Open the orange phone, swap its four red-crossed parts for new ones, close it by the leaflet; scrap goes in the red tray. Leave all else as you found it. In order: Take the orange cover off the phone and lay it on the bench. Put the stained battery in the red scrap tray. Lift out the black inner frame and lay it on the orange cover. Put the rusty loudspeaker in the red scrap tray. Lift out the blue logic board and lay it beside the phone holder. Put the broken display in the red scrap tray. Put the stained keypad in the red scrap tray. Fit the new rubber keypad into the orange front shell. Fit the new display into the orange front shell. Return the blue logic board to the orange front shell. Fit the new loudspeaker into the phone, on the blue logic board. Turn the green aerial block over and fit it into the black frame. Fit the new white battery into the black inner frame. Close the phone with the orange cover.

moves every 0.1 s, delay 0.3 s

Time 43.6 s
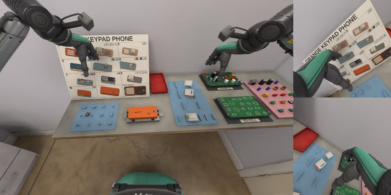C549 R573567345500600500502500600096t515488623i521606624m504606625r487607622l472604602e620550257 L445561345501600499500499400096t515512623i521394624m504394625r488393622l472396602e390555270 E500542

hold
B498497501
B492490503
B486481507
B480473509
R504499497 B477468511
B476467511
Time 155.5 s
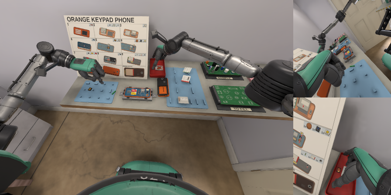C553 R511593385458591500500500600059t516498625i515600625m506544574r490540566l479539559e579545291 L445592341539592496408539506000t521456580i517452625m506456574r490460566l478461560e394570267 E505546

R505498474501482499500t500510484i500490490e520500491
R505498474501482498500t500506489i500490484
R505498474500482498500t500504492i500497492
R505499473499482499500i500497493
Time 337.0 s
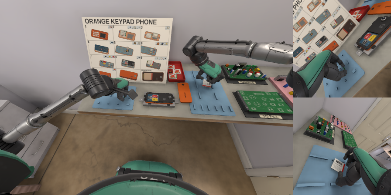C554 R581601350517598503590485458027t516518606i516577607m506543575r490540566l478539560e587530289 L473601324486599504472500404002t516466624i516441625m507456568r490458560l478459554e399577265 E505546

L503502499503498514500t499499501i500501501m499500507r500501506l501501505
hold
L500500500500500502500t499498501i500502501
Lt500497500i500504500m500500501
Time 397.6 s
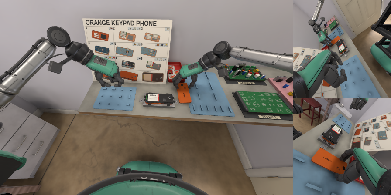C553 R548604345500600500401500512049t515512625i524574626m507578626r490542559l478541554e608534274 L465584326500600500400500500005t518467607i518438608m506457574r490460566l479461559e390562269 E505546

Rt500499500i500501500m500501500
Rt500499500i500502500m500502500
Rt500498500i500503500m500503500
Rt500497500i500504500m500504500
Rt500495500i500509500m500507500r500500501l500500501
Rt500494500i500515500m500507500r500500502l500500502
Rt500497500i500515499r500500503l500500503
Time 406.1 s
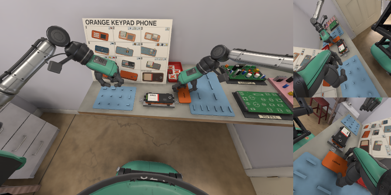C553 R547606337508600499400508504032t515514611i515579612m506545564r490543557l478542552e610532272 L465584325500600500400500500005t518467607i518438608m506457574r490460566l479461559e390562269 E505546

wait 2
R500497500
R500495500
R500494500
R500494500
hold
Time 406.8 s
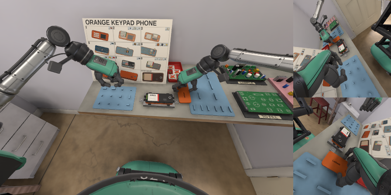C553 R547605337508600499400508504032t515514611i515579612m506545563r490543556l478541551e610532271 L465584325500600500400500500005t518467607i518438608m506457574r490460566l479461559e390562268 E505546

R500498499
hold
hold
hold
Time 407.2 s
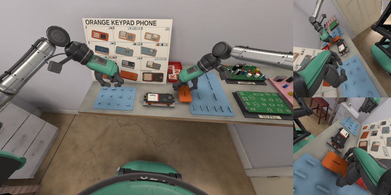C553 R547603337508600499400508504032t515514611i515579612m506545563r490543556l478541551e610532271 L465584325500600500400500500005t518467607i518438608m506457574r490460566l479461559e390562268 E505546

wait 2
R500493500500501500500
R500487500500502500500
R500484500500502500500
R500485500500503500500
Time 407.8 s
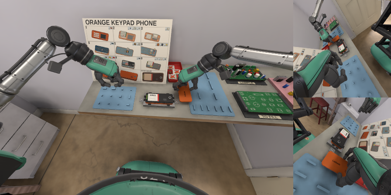C553 R547602337508600499400508505032t515514611i515579612m506545563r490543556l478541551e611531271 L465584325500600500400500500005t518467607i518438608m506457574r490460566l479461559e390562268 E505546

R498486499500504501500e502491497
R496489498500507501500
R493492497500512501500
R490497496499516501500
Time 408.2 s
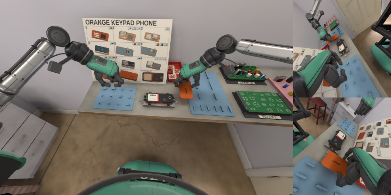C553 R547596337508600499401508510032t515514611i515579612m506545563r490543556l478541551e612528270 L465584325500600500400500500005t518467607i518438608m506457574r490460566l479461559e390562268 E505546

R489498496500517501500
R488500495500518501500
R488500495500518501500
R488499496500518501500
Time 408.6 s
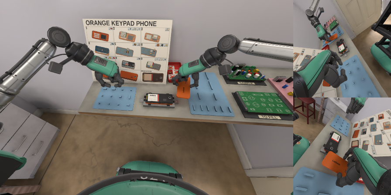C553 R542594335505600497406506534032t515514611i515579612m506545563r490543556l478541551e614526267 L465584326500600500400500500005t518467607i518438608m506457574r490460566l479461559e390562268 E505546

R488499495500518501500e500488498
R487500495500518502500
R487500495500518502500
R488500495499518501500
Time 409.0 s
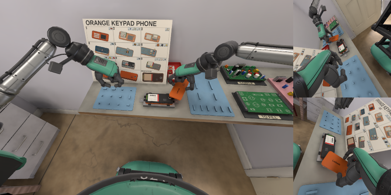C553 R537594333503600495418505558032t515514611i515579612m506545563r490543556l478541551e614523266 L465584326500600500400500500005t518467607i518438608m506457574r490460566l479461559e390562269 E505546

R488499495499518501500
R488500495500519501500
R487500495500519501500
R486500494500518501500e493497508
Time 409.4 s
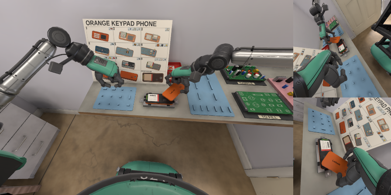C553 R531594331499600494436504577032t515514611i515579612m506545563r490543556l478541551e613520267 L465584326500600500400500500005t518467607i518438608m506457574r490460566l479461559e390562268 E505546

R486500494500518502500e490498510
R486501495500519502500e490500511
R485501495500519501500e489501513
R485501494500518501500e487500514
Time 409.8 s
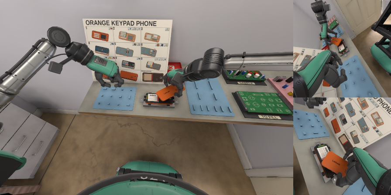C553 R526594329496600495456503590032t515514611i515579612m506545563r490543556l478541551e610518270 L465584325500600500400500500005t518467607i518438608m506457574r490460566l479461559e390562268 E505546

R486500494500518501500
R486500494500518502500
R486501494500517502500
R488502495500516501500
